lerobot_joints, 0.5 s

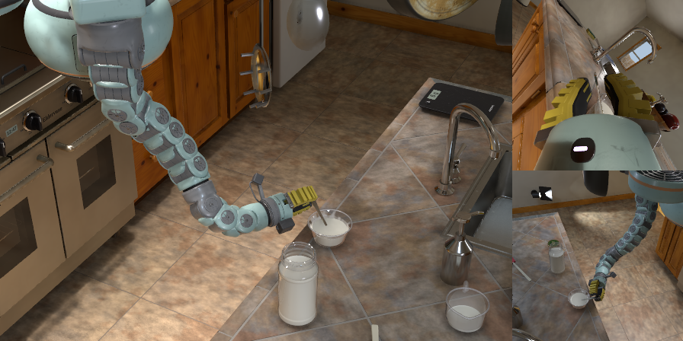R joints 24 -7 -21 10 27 -28 -19, 286 422 75, -26 97 0, 50 14 86, 22. Torso joints 809. Camera 1857 -135 1290, -80 22 -56, 27 96 -1
{"j1.pos": 24.0, "j2.pos": -6.6, "j3.pos": -20.5, "j4.pos": 10.3, "j5.pos": 26.6, "j6.pos": -27.7, "j7.pos": -18.8, "grip.pos": 25, "t1.pos": 809.1}

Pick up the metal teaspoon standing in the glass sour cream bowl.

{"j1.pos": 24.2, "j2.pos": -6.1, "j3.pos": -20.8, "j4.pos": 9.1, "j5.pos": 26.7, "j6.pos": -26.4, "j7.pos": -19.6, "grip.pos": 0, "t1.pos": 809.1}
